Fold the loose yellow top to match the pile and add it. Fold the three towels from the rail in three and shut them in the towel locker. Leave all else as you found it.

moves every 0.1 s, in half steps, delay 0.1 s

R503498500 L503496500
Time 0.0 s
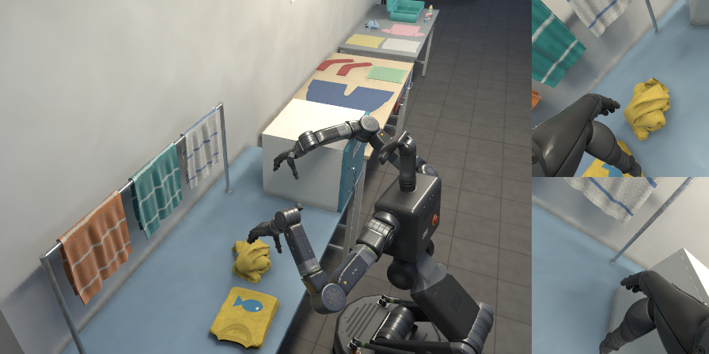C535 R518798672500600500420500560096t515488623i521606624m504606625r487607622l472604602e609755694 L496809568500600500580500440096t515512623i521394624m504394625r487393622l472396602e547808499

R503490500 L503490500
R504476498e501486493 L504476498501500501500e501486501
R507456498501500501500e504470490 L506458500e503468500
R507440498e507456487 L506442500e506450497
R507434498e505452483 L506436500e505432494
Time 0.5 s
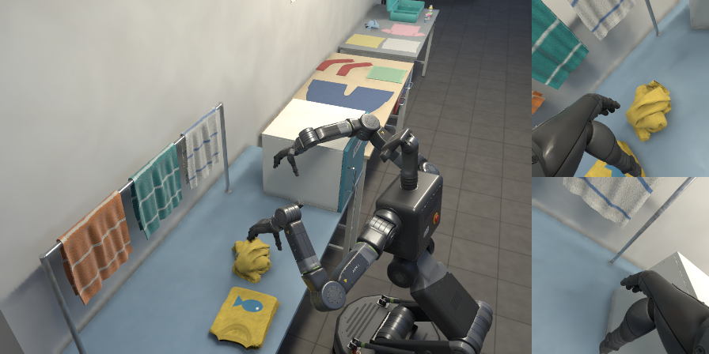C535 R519791671500600501420499560096t515488623i521606624m504606625r487607622l472604602e610750693 L497803567500600501580501440096t515512623i521394624m504394625r487393622l472396602e548802499

R503440500e504452481 L503438500e507430493
R501446501e504454481 L501444501e508432491
R500456503e502458486 L501454501e507444493
R500456503e504460487 L501454501e507444493
R501458501e502462489 L501456501e507448496
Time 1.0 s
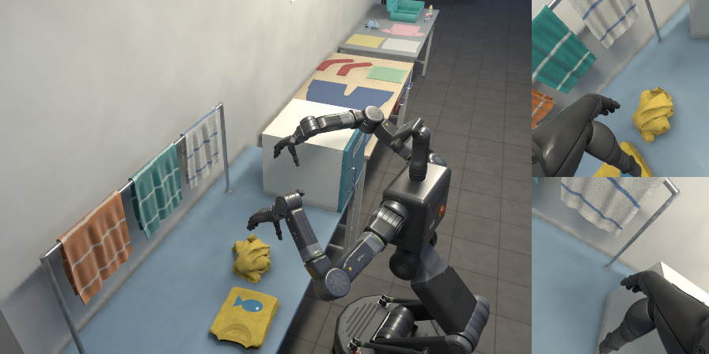C535 R518779671500600501420500560096t515488623i521606624m504606625r487607622l472604602e611741690 L497791567500600501580500440096t515512623i521394624m504394625r487393622l472396602e549788498

R501460501e501462490 L501458501e506452497
R501472501e500466492 L500468503e504464501
L502484504500500500500e501484501
R501498501499500499500 Le499500504
L501500501
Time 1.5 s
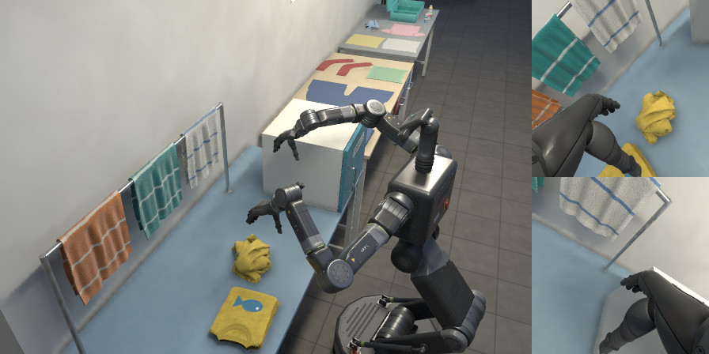C535 R518773672500600500420500560096t515488623i521606624m504606625r487607622l472604602e611733688 L496785568500600500580500440096t515512623i521394624m504394625r487393622l472396602e550778497

hold
R504496501
hold
L504496501 B500503503
B499512510
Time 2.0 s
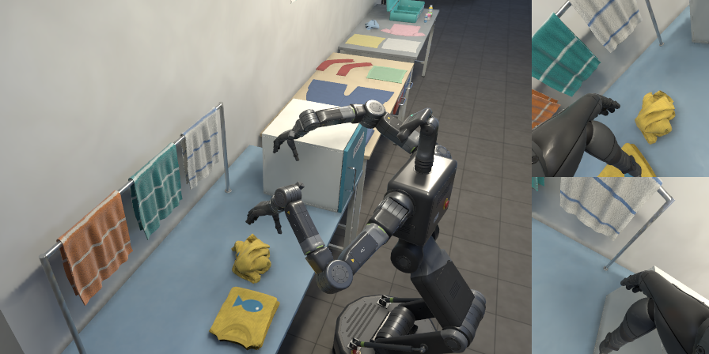C535 R518773671501600500420501560096t515488623i521606624m504606625r487607622l472604602e611733687 L496784567500600500580500440096t515512623i521394624m504394625r487393622l472396602e550778497

B497524520
B495536530
B494544538
L500500492500500500500 B493550542
B493550542
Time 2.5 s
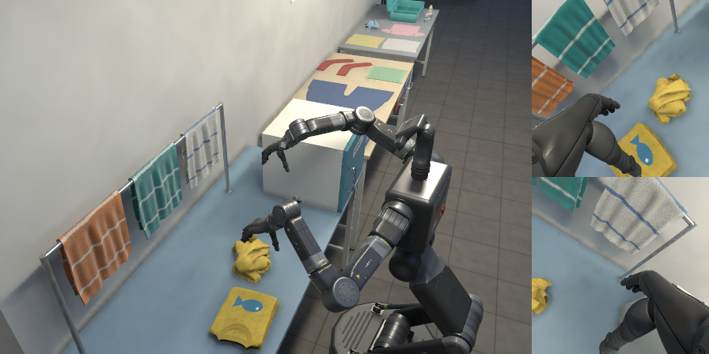C535 R503773645501600500415501552096t515488623i521606624m504606625r487607622l472604602e597733672 L492785539500600500585500448096t515512623i521394624m504394625r487393622l472396602e552779478

B493547540
L507494507 B494540535
B496530526
R506496508499500501500 B498518515
hold
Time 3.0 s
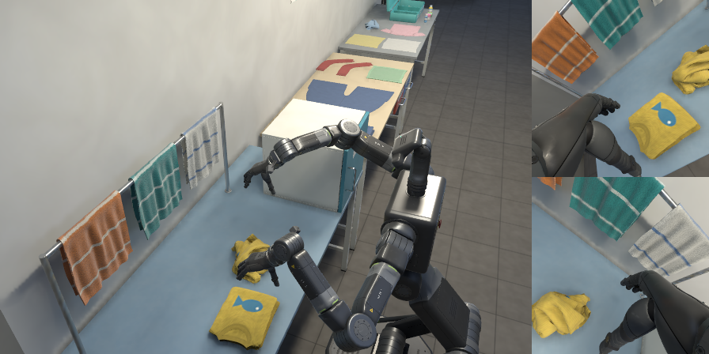C535 R489773607501600501409500541096t515488623i521606624m504606625r487607622l472604602e577733646 L490785501500600500591500459096t515512623i521394624m504394625r487393622l472396602e558777446

hold
hold
hold
hold
hold
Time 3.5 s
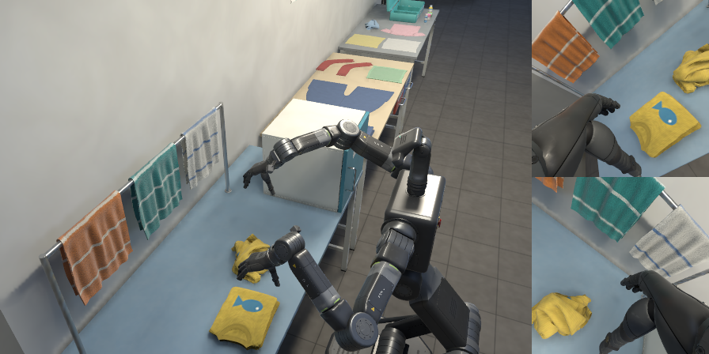C535 R489773608500600500409500541096t515488623i521606624m504606625r487607622l472604602e576733644 L491784502500600500591500459096t515512623i521394624m504394625r487393622l472396602e559777444

hold
R504498504
hold
hold
hold
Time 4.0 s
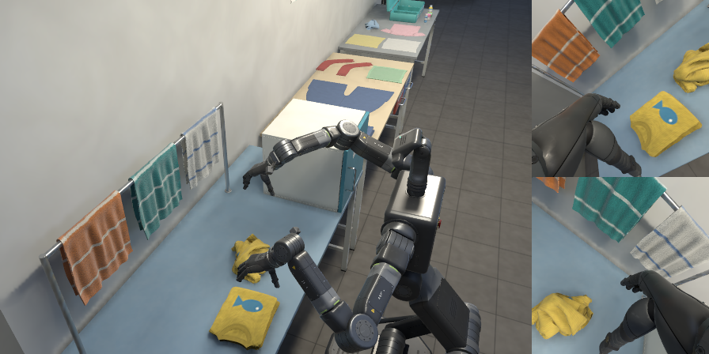C535 R489773607500600500409500541096t515488623i521606624m504606625r487607622l472604602e576733644 L490785501500600500591500459096t515512623i521394624m504394625r487393622l472396602e559778444

R503516500500502500500
R503536500r500499500l500499501
R504564501500506500500t500506502i500497501m500498500
R503580503500506500500t500502501i500498501r500498500
R503598503500508500500t500507502i500496501m500498500r500498500
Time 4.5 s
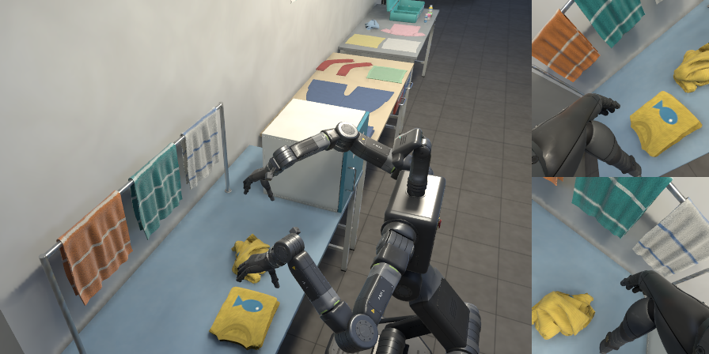C535 R489781607500600500410500543096t515491624i521604625m504605625r487606622l472603603e575736645 L490785501500600500591500459096t515512623i521394624m504394625r487393622l472396602e559778444

R501604501500510500500t500511503i500494502m500495501r500497500l500499501
R504606498499510501500t500501500i500501499m500499500
R504602498499510501500t500504501i500501500m500499500r500498500l500498501
R504598501501510501500t500495499i500504499m500499500
R504594501501510501500t500503501i500502500r500498500l500499501
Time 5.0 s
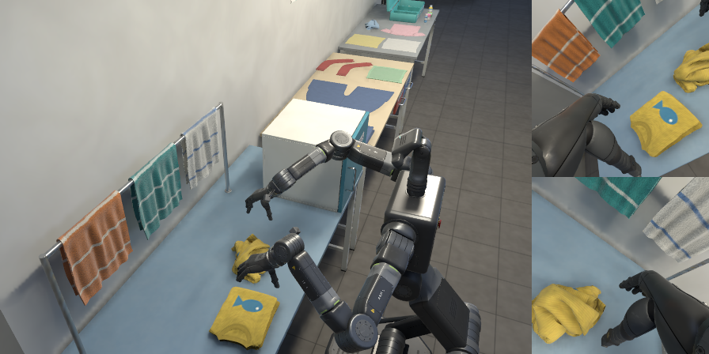C535 R489809607500600500414500551089t515497626i521600626m504602626r488602622l472599605e571749645 L490785501500600500591500459096t515512623i521394624m504394625r487393622l472396602e559778444

R503588500500510500500t500517502i500493502m500495501
R501584501500510500500t500498499i500499500m500498500
R501578501t500507501i500496501m500498500
R503574500t500489497i500504498m500501499e494554492
R504570501499502501500t500504500i500498500m500498499e496560496
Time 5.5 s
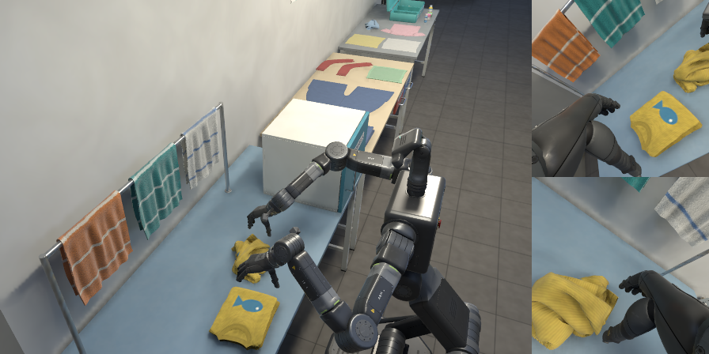C535 R489828607500600500417500556080t515503627i521597627m504599626r488600622l472599605e569758643 L490785501500600500591500459096t515512623i521394624m504394625r487393622l472396602e559778444

R504568501t501517500i500491501m500494500e500568500
R503564503t500494499i500502499m500501500e501568496
R501560501e503568494
R503552500e505560491
R503546500e505556491
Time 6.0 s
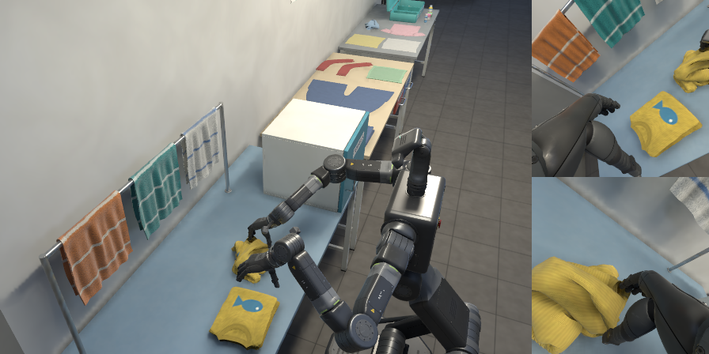C535 R489844607500600500418500557086t515497625i521598625m504599625r488600622l472599605e569773642 L490785501500600500591500459096t515512623i521394624m504394625r487393622l472396602e559778444

R503532500e507542493
R504524501e503530494
Re501516496
hold
hold
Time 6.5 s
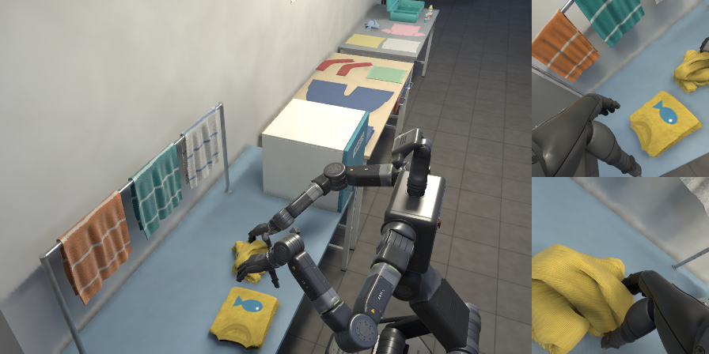C535 R489850607500600500418500557090t515494625i521600625m504599625r488600622l472599605e571783641 L490785501500600500591500459096t515512623i521394624m504394625r487393622l472396602e559778444

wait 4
R504496501
hold
hold
hold
Rt500502500i500496500m500497500r500497500
Rt500504500i500494500m500495500r500495500l500498501
Rt500504500i500494500m500495500r500495500
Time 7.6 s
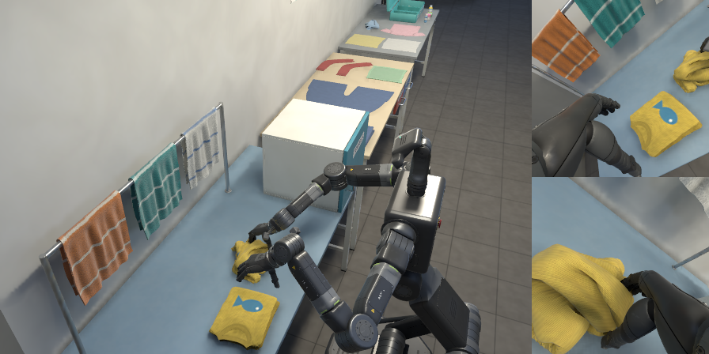C535 R489850607500600500418500557089t515495625i521598625m504599625r488600622l472599605e571782642 L490785501500600500591500459096t515512623i521394624m504394625r487393622l472396602e559778444

Rt500504500i500494500m500495500r500495500
Rt500504500i500494500m500495500r500495500l500498501
Ri500494500m500495500r500495500
Rt500503500i500494500m500495500r500495500l500498501
Rt500503500i500494500m500495500r500495500l500496501
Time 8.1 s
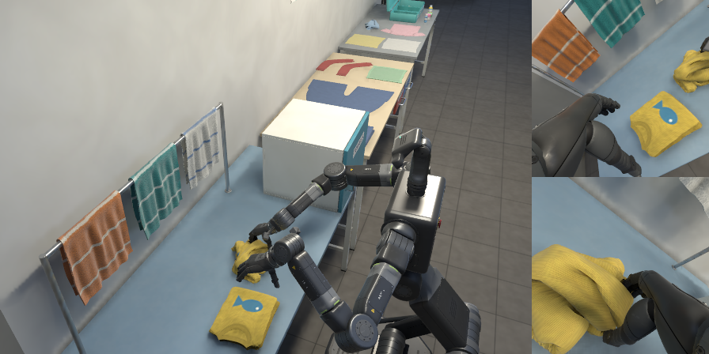C535 R489850607500600500418500557073t515502625i521588625m504590625r488591622l472597606e571782642 L490785501500600500591500459096t515512623i521394624m504394625r487393622l472396602e559778444

Rt500503500i500494500m500495500r500495500l500496502
Rt500503500i500495500m500495500r500495500
Rt500503500i500495500m500495500r500495500l500494501
Rt500503500i500495500m500495500r500495500l501492501
Rt500503500i500495500m500495500r500495500l500493501
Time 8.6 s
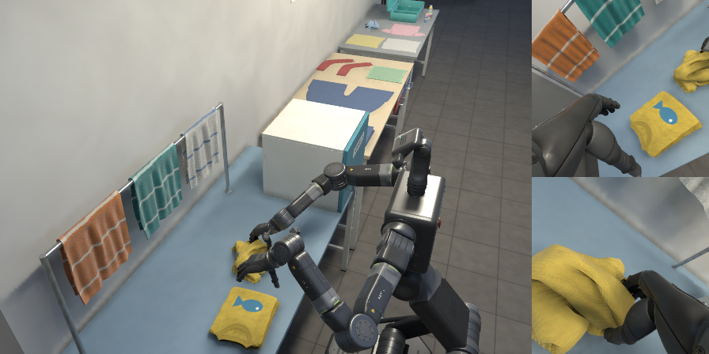C535 R489850607500600500418500557059t515506625i521579625m504582625r488582622l472588609e571782642 L490785501500600500591500459096t515512623i521394624m504394625r487393622l472396602e559778444

Rt500503500i500495500m500495500r500495500l500494500
Rt500504500i500496500m500495500r500495500l500495500
Rt500504500i500496500m500495500r500495500l500496500
Rt500504500i500496500m500495500r500495500l500495500
Rt500505500i500496500m500495500r500495500l500495500
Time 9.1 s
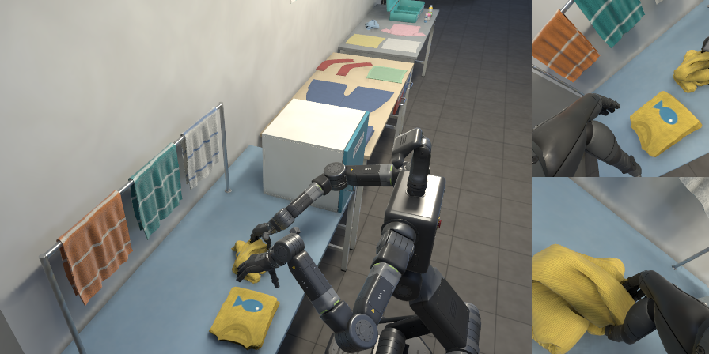C535 R489850607500600500418500557048t515511625i521573625m504575625r488575622l472580609e571782642 L490785501500600500591500459096t515512623i521394624m504394625r487393622l472396602e559778444

Rt500505500i500496500m500495500r500495500l500495500
Rt500506500i500496500m500495500r500495500l500495500
Rt500506500i500496500m500495500r500495500l500495500
Rt500506500i500496500m500495500r500495500l500495500
Rt500506500i500495500m500495500r500495500l500495500
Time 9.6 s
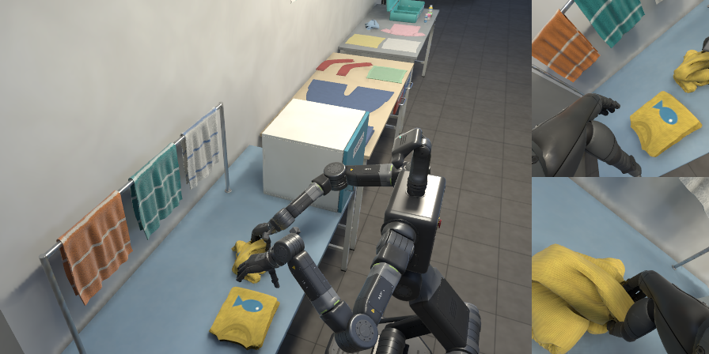C535 R489850607500600500418500557033t515518625i521567625m504567625r488567622l472572609e571782642 L490785501500600500591500459096t515512623i521394624m504394625r487393622l472396602e559778444

Rt500507500i500495500m500495500r500495500l500495500
Rt500507500i500495500m500495500r500495500l500495500
Rt500507500i500495500m500495500r500495500l500495500
Rt500507500i500495500m500494500r500495500l500495500
Rt500507500i500494500m500494500r500495500l500495500
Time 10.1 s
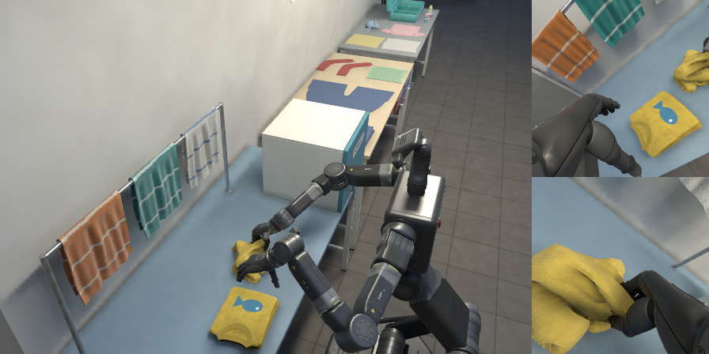C535 R489850607500600500418500557017t515528625i521560626m504559626r488559622l472564609e571782642 L490785501500600500591500459096t515512623i521394624m504394625r487393622l472396602e559778444

Rt500507500i500494500m500494500r500495500l501494500
Rt500508499i500494499m500494499r500495500l501494500
Rt500509499i500493499m500493499r500495500l500494500
Rt500505499i500493499m500493499r500495500l500495500
Ri500492498r500495500l500495500
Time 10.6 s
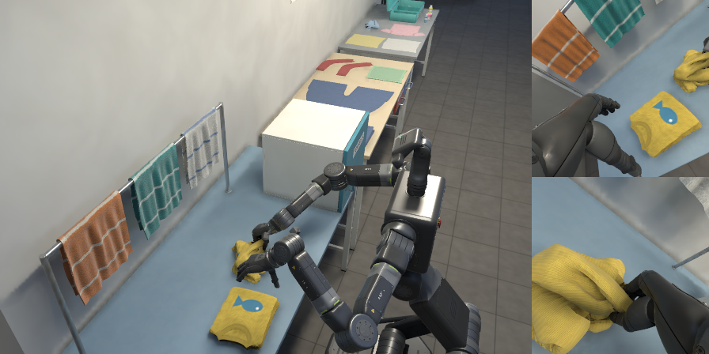C535 R489850607500600500418500557006t515533626i521554626m504553627r488552622l472555609e571782642 L490785501500600500591500459096t515512623i521394624m504394625r487393622l472396602e559778444

Rt502525492i499487495m500493496l500496500
Rt505542481i498481491m501489493
Rt507553470i497474486m502485491
hold
hold
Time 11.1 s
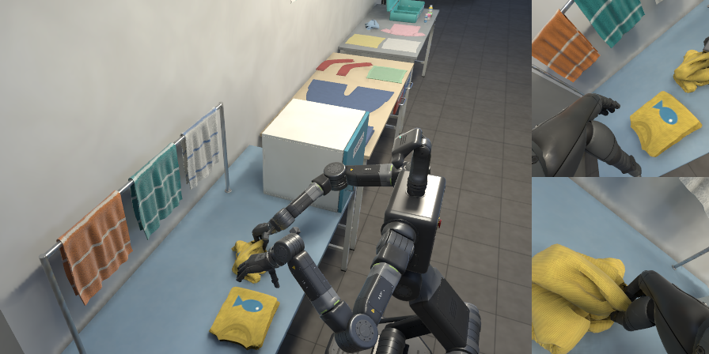C535 R489850607500600500418500557003t514534626i521551626m503552627r488547622l472549609e571782642 L490785501500600500591500459096t515512623i521394624m504394625r487393622l472396602e559778444

hold
Rt508551470i497472485m503483490
hold
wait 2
Rm501482490
hold
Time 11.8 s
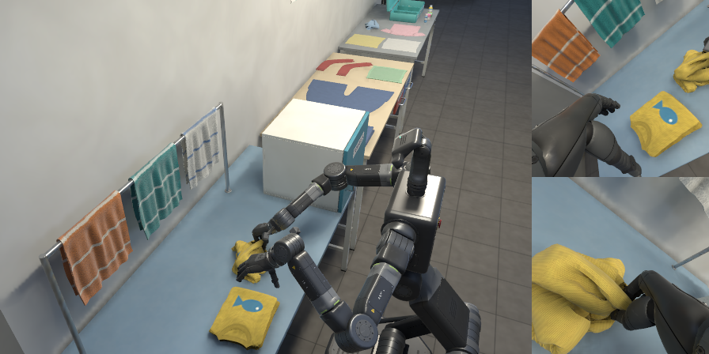C535 R489850607500600500418500557003t515535626i522552626m504553627r488547622l472549609e571782642 L490785501500600500591500459096t515512623i521394624m504394625r487393622l472396602e559778444

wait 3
R501496501
R501488501 L504498504501502501500
R501478501501498501500 L506500508502504504500
R504464501503498503500 L507504512503506506500
R504454501504498504500 L508504515503508506500
R504444501503498506500 L509504520504508507500
R503438503503496506500 L509506522505510510500
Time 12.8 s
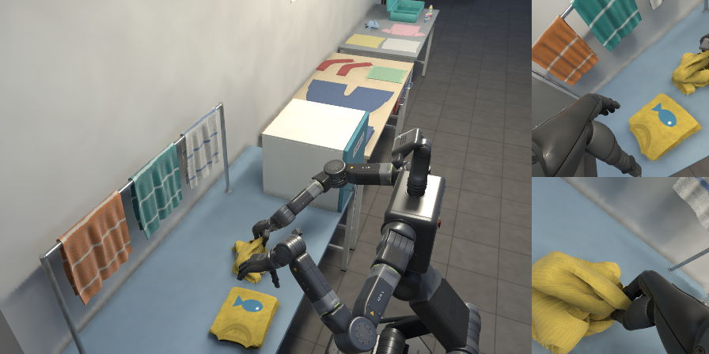C535 R489845607498600502417498556003t515535626i522552626m504553627r488547622l472549609e571779643 L491786503497600502590503456096t515512623i521394624m504394625r487393622l472396602e559782445

R503434503503496506500 L509506522505510510500
R503432503503498506500 L509506522505510510500
R504430501503498506500 L508506521506510508500
R506428503504496507500 L509506522507512510500
R506426503506494511500 L509506522509512511500
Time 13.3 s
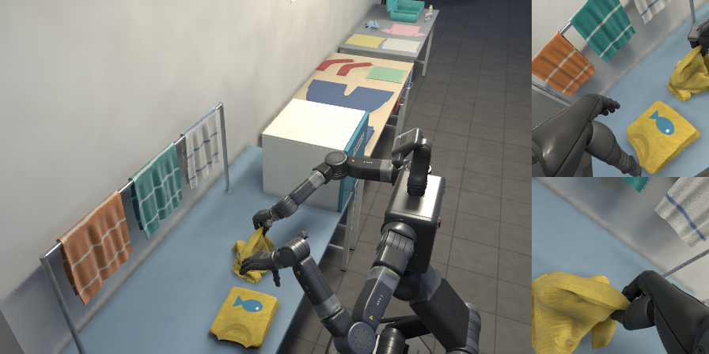C535 R489830607494600504416492554003t515535626i522552626m504553627r488547622l472549609e571771647 L492787508490599506585512449096t515512623i521394624m504394625r487393622l472396602e559790447

R504426504506492514500 L509504522510512512500
R506426503508492515500 L508506521512512511500
R506424505506492517500 L508506521512512511500
R507426504506492517500t507550471e509468517 L508506521513512512500
R506424505506492517500e512470519 L508506521512512514500
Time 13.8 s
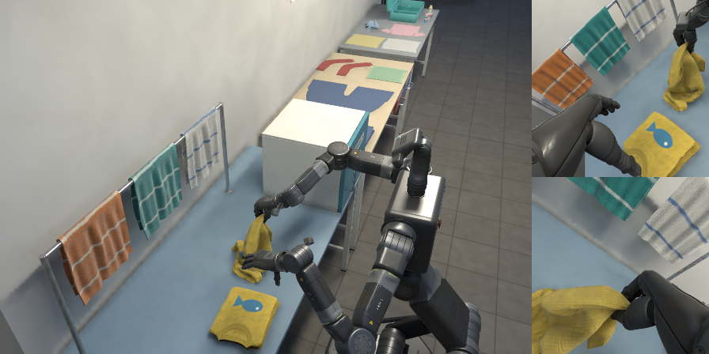C535 R490812608482598509415480548003t515535626i522552626m504553628r488547622l472549609e573762652 L493789513482597516578524442096t515512623i521394624m504394625r487393622l472396602e561800451

R506422505508492518500e510470515 L506506522513512512500
R507420507508492518500 L506506522512512511500
R507420507506492517500 L506504522512512511500
R507420507506492517500 L506504522512512514500
R507418507508492518500 L505506524513512512500
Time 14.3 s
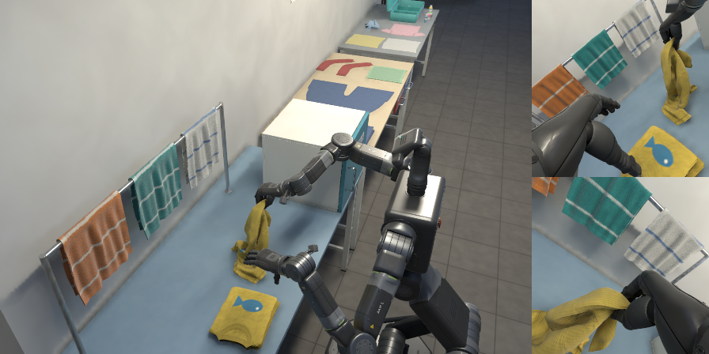C535 R490794610468594513416465541003t515536625i522553626m504553628r488547622l472549609e576754657 L494791518475593528569537438096t515512623i521394624m504394625r487393622l472396602e565810455

R507418507509492517500 L505506524513510512500
R506416508508492515500 L504506523512512511500
R507414510506492517500m502480489 L504506523512512511500
R507416510506492517500 L504506523512512511500
R509414511508492518500 L504506525513512512500
